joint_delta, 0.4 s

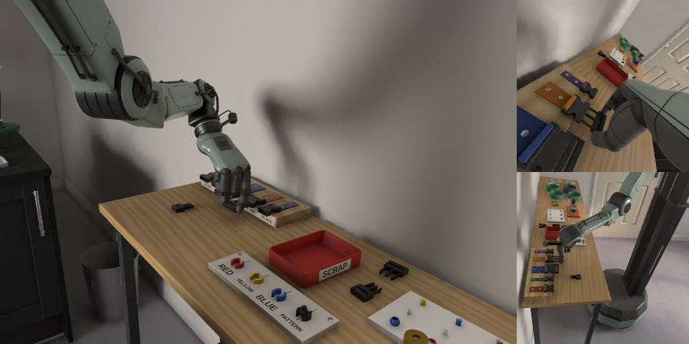R joints -35 31 54 -30 -108 124, 570 204 44, 0 0 -100, -6 -100 0, 26, tips 20 26 148, 20 87 150, 8 54 75, -14 51 67. Torso joints 730. Camera 9 -523 437, 63 71 -33, 76 -65 3

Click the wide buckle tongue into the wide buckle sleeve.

R503508488499506499485t501519496i503480495m500499501r500500500
